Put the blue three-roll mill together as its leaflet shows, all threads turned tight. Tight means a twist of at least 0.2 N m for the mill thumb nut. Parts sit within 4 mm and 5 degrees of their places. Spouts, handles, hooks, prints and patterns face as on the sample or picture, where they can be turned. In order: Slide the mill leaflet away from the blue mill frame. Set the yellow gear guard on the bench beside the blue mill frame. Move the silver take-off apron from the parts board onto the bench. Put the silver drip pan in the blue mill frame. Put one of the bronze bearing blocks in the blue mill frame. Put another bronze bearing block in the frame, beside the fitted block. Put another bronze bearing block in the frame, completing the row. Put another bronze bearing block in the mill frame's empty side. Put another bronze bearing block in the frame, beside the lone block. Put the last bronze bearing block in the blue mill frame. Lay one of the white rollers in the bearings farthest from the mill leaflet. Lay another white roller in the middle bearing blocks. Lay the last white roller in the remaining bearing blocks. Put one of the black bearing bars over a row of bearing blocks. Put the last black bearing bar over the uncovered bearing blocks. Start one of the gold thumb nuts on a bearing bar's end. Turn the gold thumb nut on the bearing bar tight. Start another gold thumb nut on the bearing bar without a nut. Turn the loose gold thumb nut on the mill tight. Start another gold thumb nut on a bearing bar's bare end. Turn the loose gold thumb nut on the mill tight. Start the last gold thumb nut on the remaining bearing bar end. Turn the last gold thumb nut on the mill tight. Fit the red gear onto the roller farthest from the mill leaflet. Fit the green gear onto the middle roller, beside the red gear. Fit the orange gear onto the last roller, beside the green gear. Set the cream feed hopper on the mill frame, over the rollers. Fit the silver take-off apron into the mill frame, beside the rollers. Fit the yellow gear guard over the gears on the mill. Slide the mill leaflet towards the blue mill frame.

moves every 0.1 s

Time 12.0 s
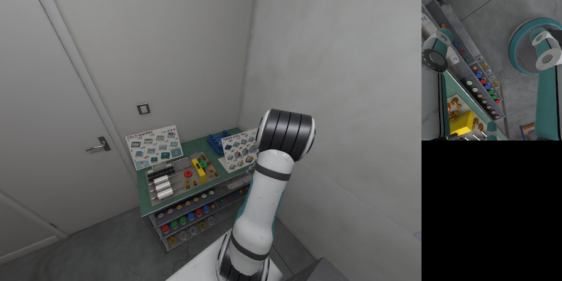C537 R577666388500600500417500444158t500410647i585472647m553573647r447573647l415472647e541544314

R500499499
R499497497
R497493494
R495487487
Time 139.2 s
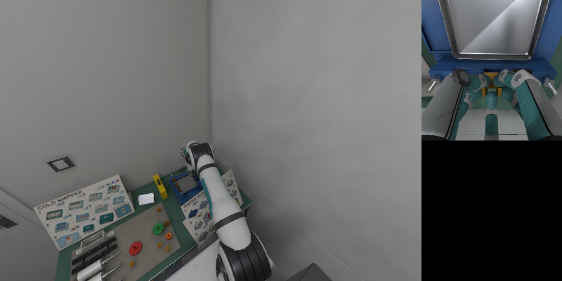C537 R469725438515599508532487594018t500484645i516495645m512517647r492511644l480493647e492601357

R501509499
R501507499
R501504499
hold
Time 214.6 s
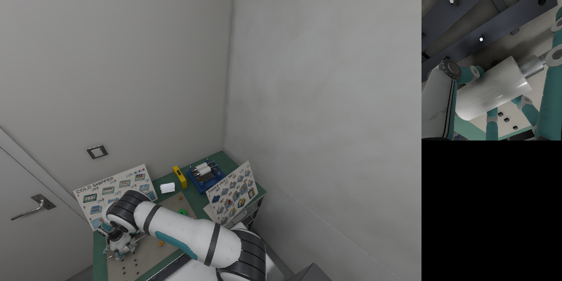C537 R379750320502600495556495417049t500468646i608465633m518527646r481527646l391465633e442609304

Ri494502505m488482490l506502505
Ri494502505l506502505
Ri494502505l506502505
R501496500i494502504m489482491l506502504
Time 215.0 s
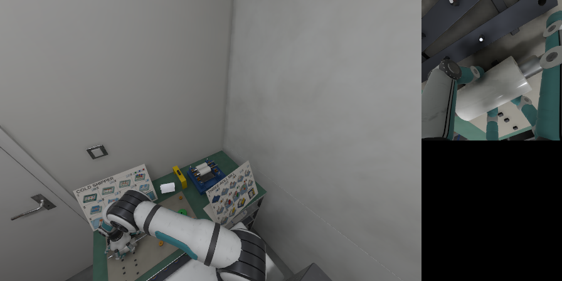C537 R380750320501600494556495417048t500468646i602467638m518527646r482527646l398467638e442609304

R501495500i495502503l507502504
R501490500
R501484500i495502503r511480490l507502504
R500480500i494502503l507502504
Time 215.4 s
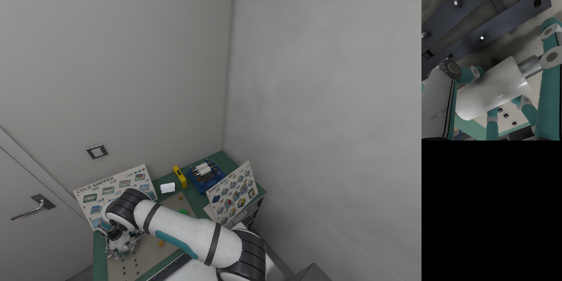C537 R380746320501600494556495417048t500468646i596469642m518527646r482527646l405469642e443606304

R501478499
R501481500
R501487500i496501502m490482491
R502493500
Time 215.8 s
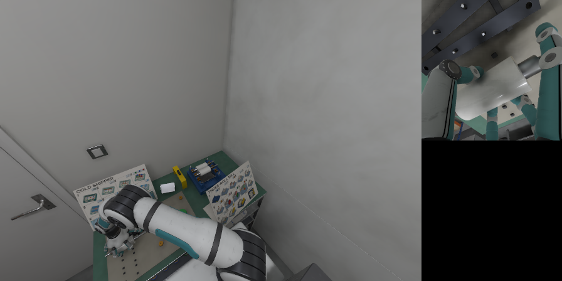C537 R379741320501600495556495417048t500468646i591470644m518527646r481527646l409471645e444601304

hold
hold
hold
R502494501500502501500
R503491503500505501500
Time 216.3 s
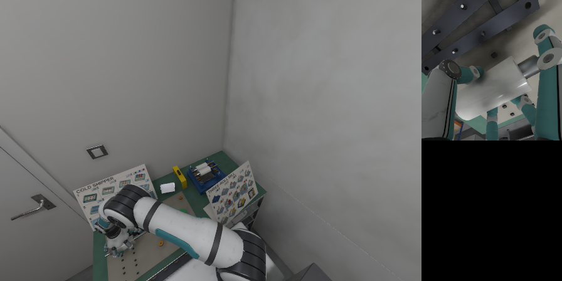C537 R380741320501600494555495417048t500468646i589471645m518527646r482527646l409471645e444601304

R504487507499509501500
R505484510498513501500m491481490r510480490l501500500
R506481513498517501500
R507481513497518501500
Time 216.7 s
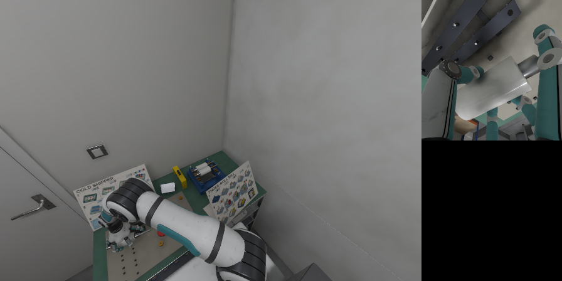C537 R381735324498600492538493408048t500468646i589471645m518526646r482527646l410471645e446596307

R507480513497518501500
R507480513497518501500
R507480514498519502500
R508480514497519502500
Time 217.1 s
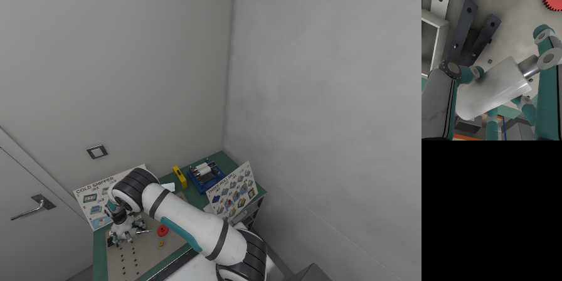C537 R384728330493599489511490401048t500468646i589471645m518526646r482527646l411471645e451589311

R508480513497518501500
R507480513497518501500m491481491r509479490
R507480513497518501500
R507480513497518501500
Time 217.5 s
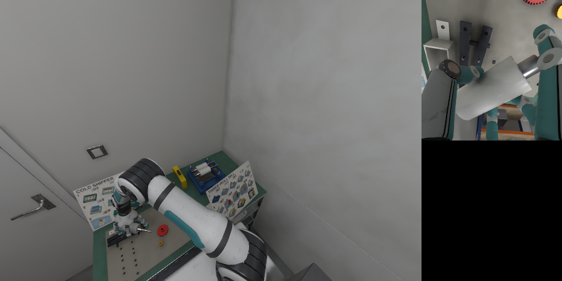C537 R386721336488598486483484403048t500468646i589471645m518526646r481527646l411471645e455583314

R507480514497518502500
R507480514497518502500
R508480513496518501500
R508480513496518501500
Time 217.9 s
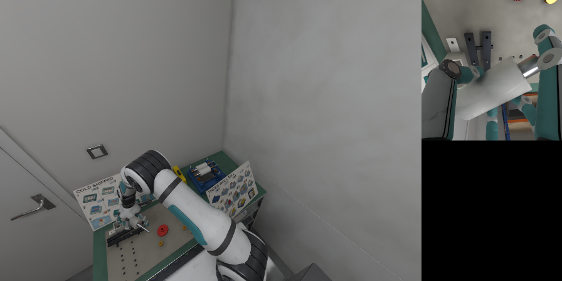C537 R388714341482597486459480411048t500468646i589471645m518526646r481526646l411471645e460577317

R508480513496518502500
R507479513496518502500
R508480513496518502500
R508480514496518502500
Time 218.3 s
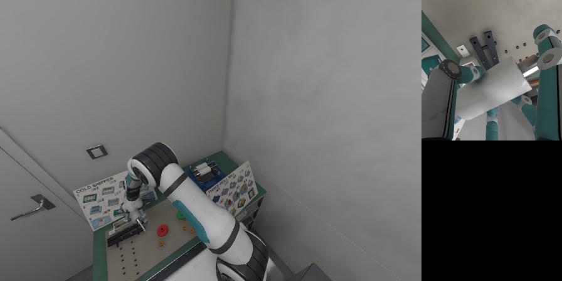C537 R391706348475596485434472430048t500468646i589471645m518526646r481526646l411471645e466572318

R508480514496518502500
R507480513496518502500
R507480513496518502500
R508480513496518502500
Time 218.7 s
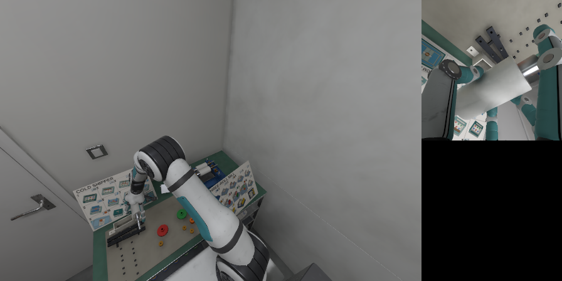C537 R393699354468594487419466453048t500468646i589471645m518526646r481526646l411471645e471567319

R508479513495517503500m492481491r508479491
R509480514495517503500
R510483514495518502500
R512487514495518501500
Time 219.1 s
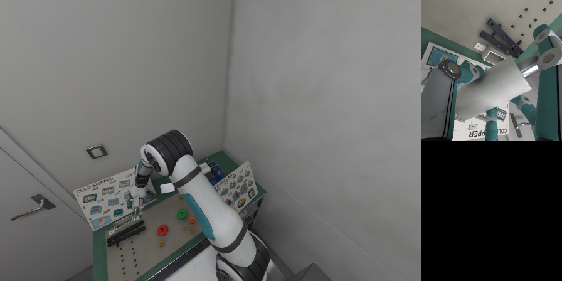C537 R396691360461592490411460480048t500467646i589471645m518525646r481526646l411471645e476562320

R514491514494517501500
R515494514494517501500
R516496514494518501500
R517497514493518501500
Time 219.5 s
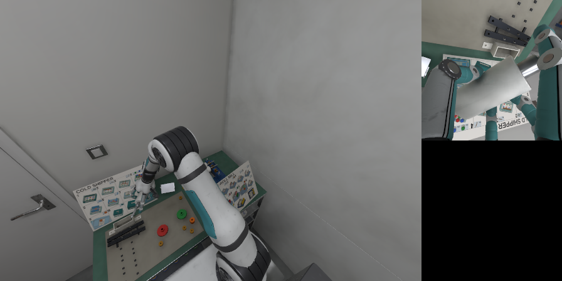C537 R401690367458590493409458509048t500467646i589471645m518525645r481525646l411471645e480561322

R517497514493517501500
R517497514494517501500
R516496514494517501500
R517496514493517501500
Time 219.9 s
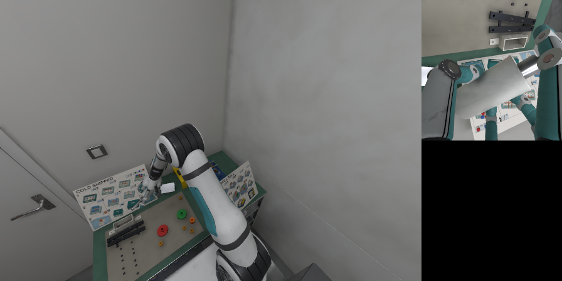C537 R408690374455589495416460537048t500467647i589471645m518525645r481525646l411471645e484560325

R517497514493517501500
R517497514494518502500t500527486m494482491
R516496514494518502500
R517496514494517502500
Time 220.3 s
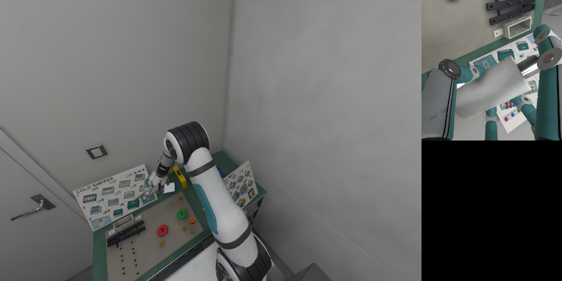C537 R414690380452588499431463562048t500467646i589471645m518525645r480525646l411471645e487559327

R517497514493517502500
R516497513494516502500
R511497508496510501500
hold
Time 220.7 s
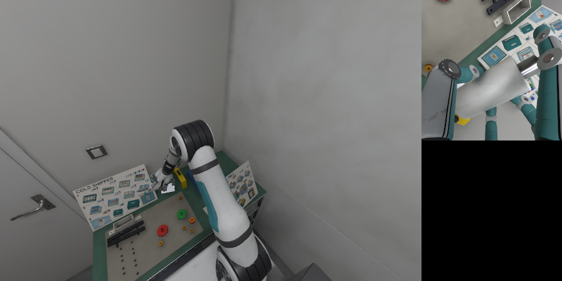C537 R419690386450586502447467578048t500467646i589471645m518525645r480525646l411471645e490559329

hold
hold
R508497506498507501500
R515497513495515502500m495481492
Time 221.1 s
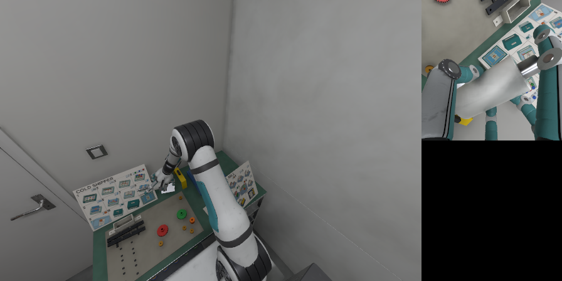C537 R420690387450586503451469581048t500467646i589471645m518525645r480525646l411471645e491559329

R518497515493518503500
R518497514493517503500
R517497514493517503500
R516496514493517503500
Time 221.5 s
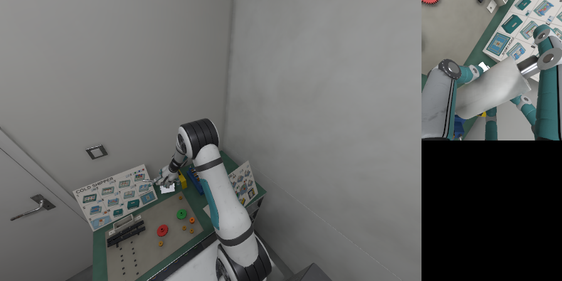C537 R427690394447585508476477594048t500467646i589471645m518525645r480525646l411471645e494559331

R517496514494517503500
R517497514494518503500
R517497514493518503500
R517497514493517504500
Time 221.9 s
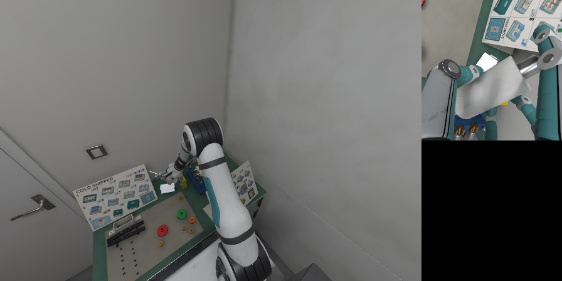C537 R434690401447584513504486599048t500467646i589471645m518525645r480525646l411471645e497559333

R517497515494517504500
R517497514494517504500
R517497514494517504500
R517497514494517504500
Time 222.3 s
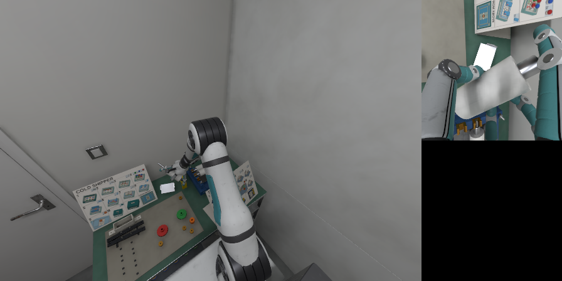C537 R440690408446582519530497595048t500467646i589471645m518525645r480525646l411471645e501560335

R517497514494517504500
R517497514494517505500
R518497515494517505500
R517497514494516505500
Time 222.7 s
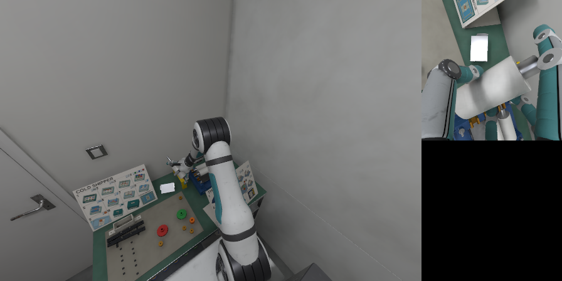C537 R447690415446580526554509584048t500467646i589471645m518525645r480525646l411471645e504561337

R517498513494516505500t499527486m496481492
R517500512494517505500
R518502511493517505500
R517505508493516505500
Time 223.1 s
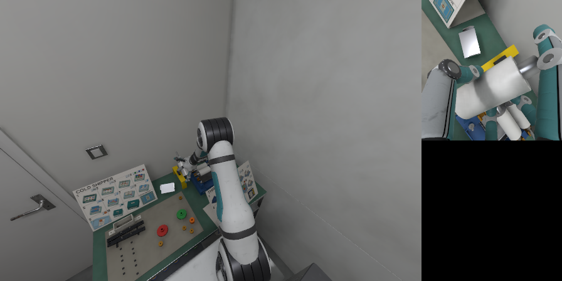C537 R454691421448579531572522566048t500467646i589471645m518525646r480526646l411471645e506562340

R517508506493516505500
R518510505492517506500
R518510506492517506500
R518510506493516505500
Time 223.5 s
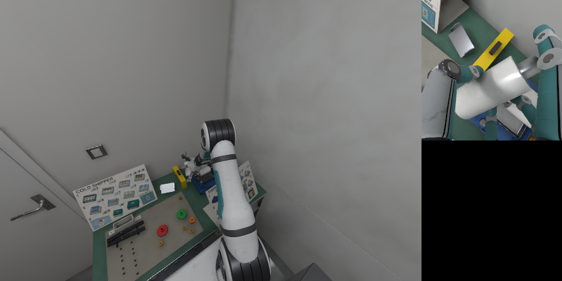C537 R462696425450579535584535542048t500467646i589471645m518525646r480526646l411471645e509565343

R517510505493516505500
R517509505493516505500t499528485m497480492
R518509505493516505500
R517509506493516506500
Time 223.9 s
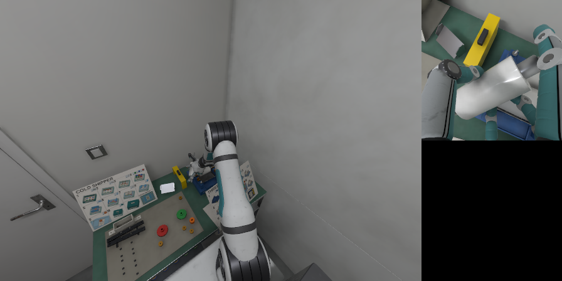C537 R469702428453580538588545516048t500468646i589471645m519526646r481526646l411471645e511569347

R517510505493516506500t499527486
R518511505493516506500
R517510505493517506500
R517510505494517505500
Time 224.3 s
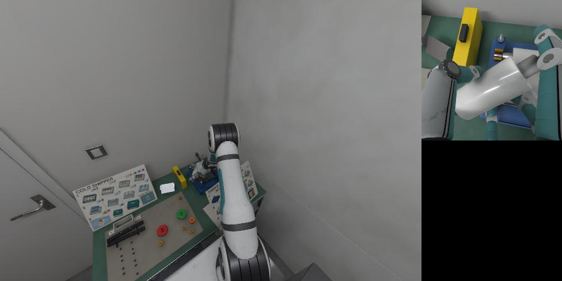C537 R476708431455580540584553488048t500468646i589471645m519526646r481526646l411471645e513573350

R518509506494516505500
R518510505494516506500
R518510505494517507500
R517510505494517506500
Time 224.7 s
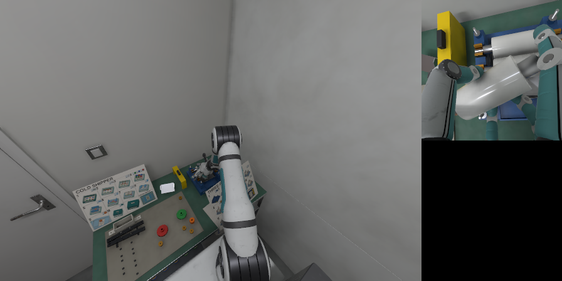C537 R484714434459580544572558462048t500468646i589471645m519526646r481526646l411471645e516577353

R517510506495516506500
R517510505495516506500
R516509505495515506500
R514507504496514505500
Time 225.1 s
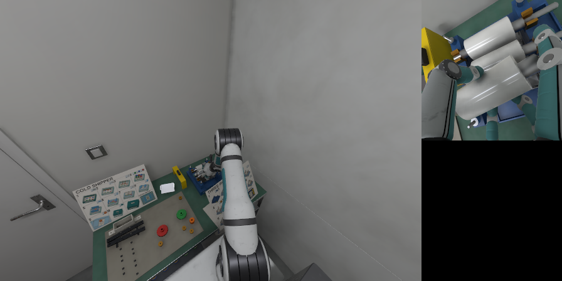C537 R491720438462580546554559441048t500468646i589471645m520526646r482527646l411471645e519582356

R511504502497510503500
R506501501499506502500t499527485m495481491r506478490
R503499500
hold
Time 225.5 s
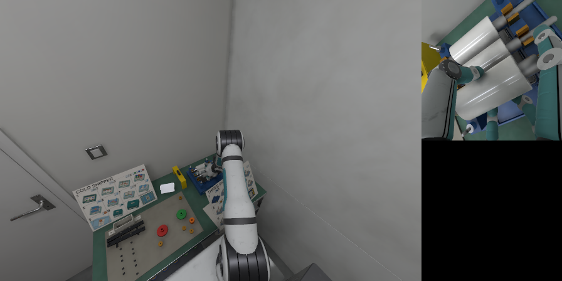C537 R494723439464580548545559434049t500468646i589471645m520526646r482527646l411471645e520584357

R500496498500500500500t499526486
R500496498
hold
hold
R500498498500500500500
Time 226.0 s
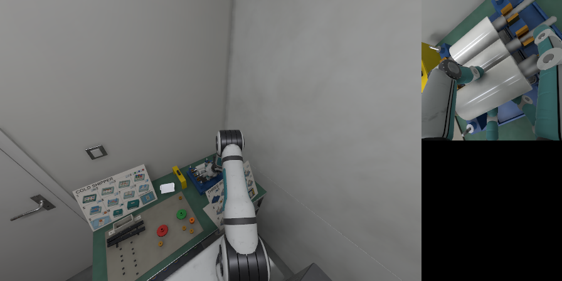C537 R495722439465581547545559433049t500468646i589471645m520526646r482527646l411471645e520584357

R500500497500501501500
R500503497499501501500
R500506497
R500508498
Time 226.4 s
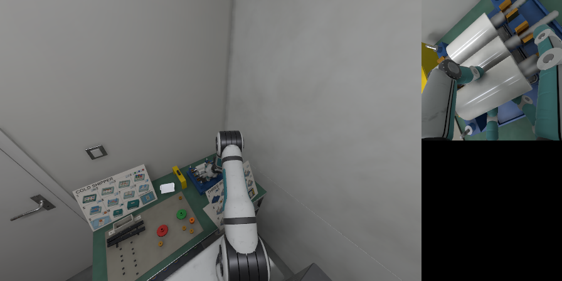C537 R494725439464581547544559432049t500468646i589471645m520526646r482527646l411471645e520586358

R500509498t499525487m494481492r505477490
R501507499
R501505498
R500502498t500526487
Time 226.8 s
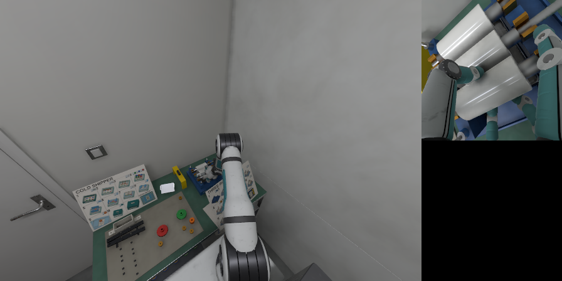C537 R494730438464581547544559432049t500468646i589471645m519526646r482527646l411471645e520590360

R500500498
hold
hold
hold
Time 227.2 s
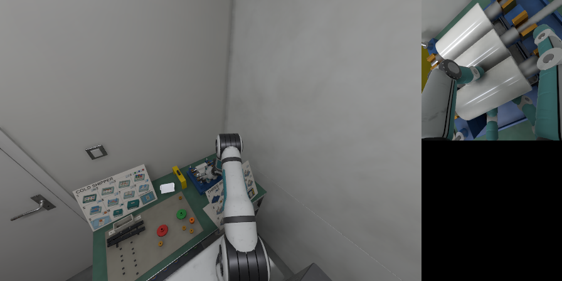C537 R494730439464580547544559433049t500468646i589471645m519526646r481527646l411471645e520590360

R499501499499500500500t500513495m497490497r504489496
Rt500499500m500499500r500499500
Rm501500500r499500500
Rm501499499
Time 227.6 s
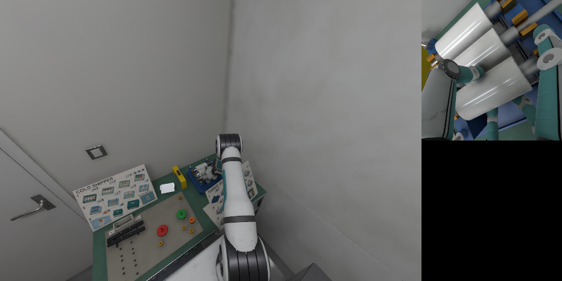C537 R494730439464580547544559432053t500468646i589471645m520530647r481530647l411471645e520590361

Rt500498500m501498499r499498499
Rm501498499r499498499
Rt500495500m503500499r497500499
Rt500494501
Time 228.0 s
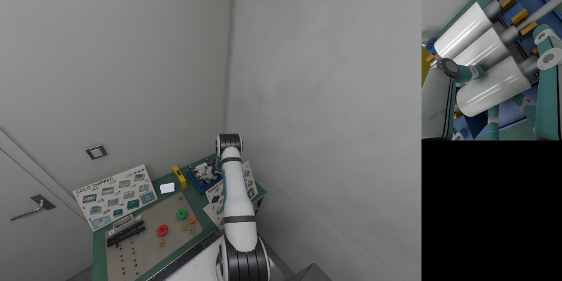C537 R494730439464581547544559432056t500467645i589471645m521531647r481532647l411471645e520590361

Rt500494501r496499499
Rt500495501m503499499
R500499499t500495501
R501497497m502498500r498498500
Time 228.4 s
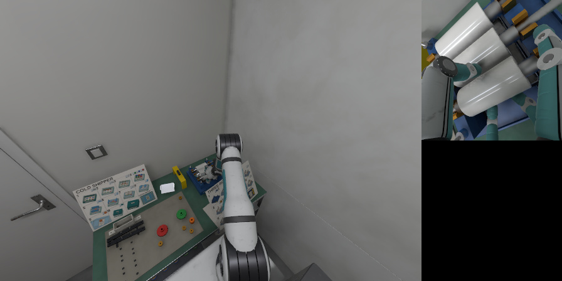C537 R494730439464581547544559432062t500462645i589471645m523532646r478533646l411471645e520590361

R503492494t500497501m501498500
R505487491t500501500
R506486491t500503500m499498500r500498500
R505489492i506498497m499499500r501500500l495498497
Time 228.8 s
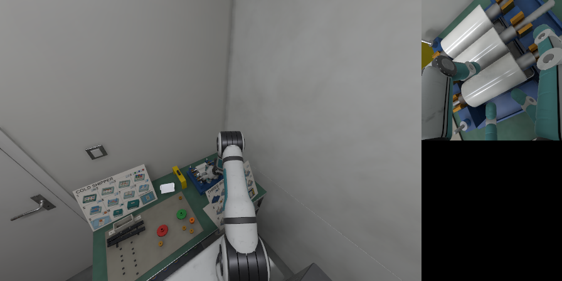C537 R496726436464581547544559432062t500461646i589471645m524530646r476531646l411471645e521585358

R503493494t500501500i513496492m499501500r501501500l487496493
R502496497i518494489l487496492
Rt500499501i514495490m499501501l487496491
Ri511496491l488496491
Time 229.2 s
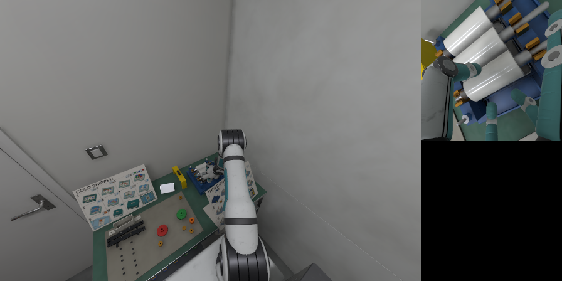C537 R497724435464581547544559432061t500462646i604466637m523531646r477531646l399467639e522583358

Ri504499496
R498498497500499500500t500496500i503499497m502503500r498503500l494498495
R496495495501497500500
R491489491502493501500t500496500m502503500l499500499
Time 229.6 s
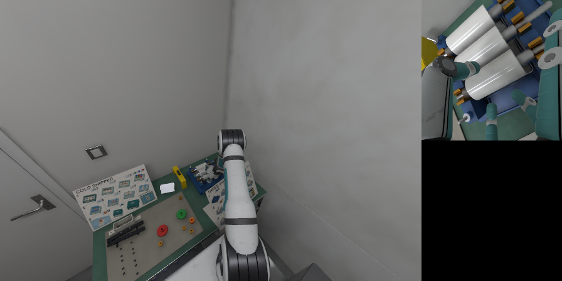C537 R496723434463581546545559433066t500459647i606465635m524533647r476533646l389464631e521583357

R485483486502489501500l497499497
R480477483503485501500r499501500
R477475480503483501500l497499497
R476474479503482502500
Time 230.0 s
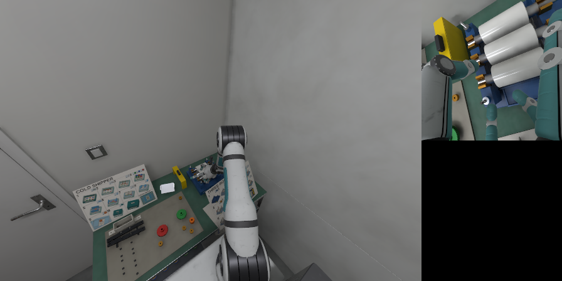C537 R488714427453578541557562447069t500457647i605466636m525534647r475535646l388464630e520575353

R476474479504481502500
R476474479504481501500
R476473479504481501500
R476473479504482501500
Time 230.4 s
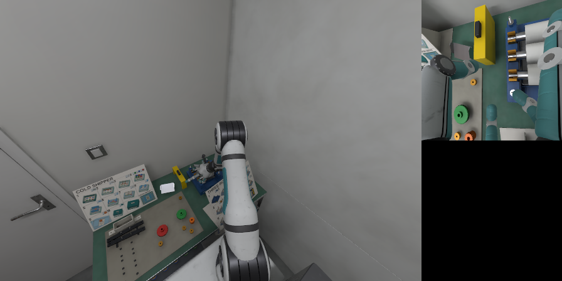C537 R476702418441575530569566469070t500457647i605465636m525534647r475535646l388464630e518568347

R476474479504482500500
R475477479504482500500
R473482477504481500500
R472488476505481499500
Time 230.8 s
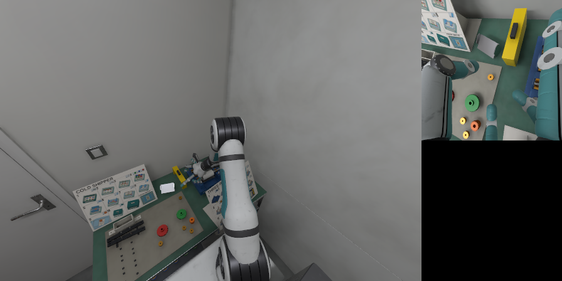C537 R465693408435574517574567494070t500457647i605465636m525534647r475535646l388464630e515561341

R470494476505482499500
R469498474505482500500
R469499473505482499500
R469499474505482498500
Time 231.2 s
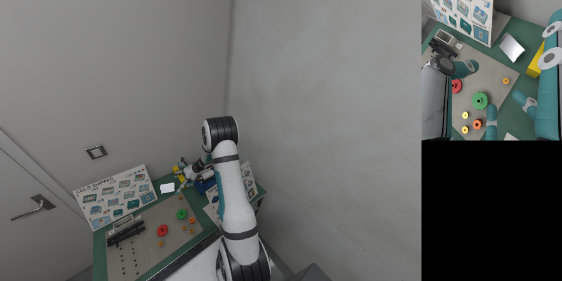C537 R451691396433574505573565521070t500457647i605465636m525534647r475535646l388464630e508560338

R469499474505482498500
R469499474505483499500
R469498474506483498500
R469498474506482498500
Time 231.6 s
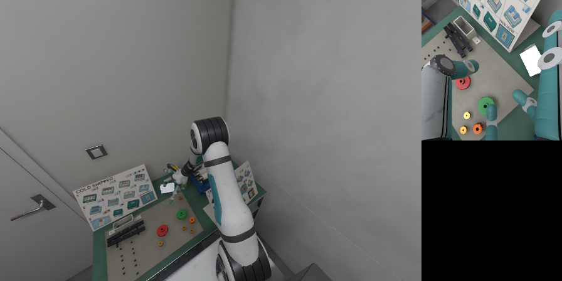C537 R437691384436577493567559545070t500457647i605465636m525534647r475535646l388464630e500559335

R469498474506482498500
R469499474506483497500
R469499474506483497500
R469498473506483497500
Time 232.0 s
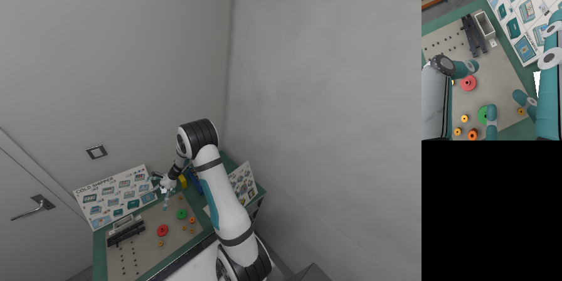C537 R423691372443580484554551567070t500457647i605465636m525534647r475535646l388464630e492559331

R469498474506483497500
R469499474507483496500
R469501474507483496500
R471505475506483496500
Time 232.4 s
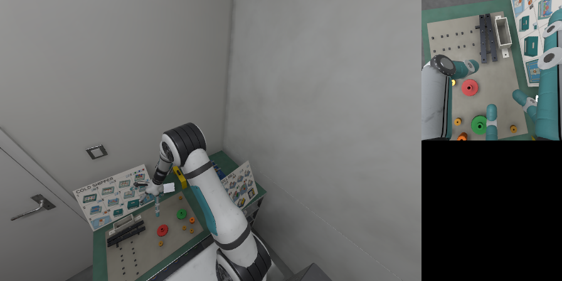C537 R409692360453586479536540584070t500457647i605466636m525534647r475535646l388464630e483560325

R474512478507484496500
R477520480507484496500
R479526482507484495500
R480529483507484495500
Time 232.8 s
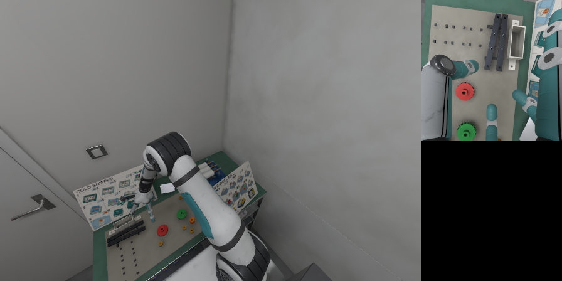C537 R398701351465591478516529594070t500457647i605466636m525534647r475535646l388464630e472567322

R480530482508484495500
R480530482508484495500
R480530482508484495500
R481530483508484494500
